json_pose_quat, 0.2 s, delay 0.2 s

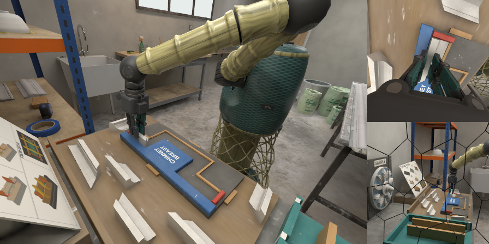R 535 -557 85, 1 0 -100, -83 56 -1, 14. Camera 1048 -313 447, -86 -11 -49, -18 98 8
{"arm": {"position": [0.535, -0.557, 0.085], "rotation": [0.004, -0.471, 0.882, -0.004], "gripper": 0.014}}

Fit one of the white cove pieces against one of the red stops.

{"arm": {"position": [0.534, -0.557, 0.082], "rotation": [0.004, -0.471, 0.882, -0.003], "gripper": 0.036}}
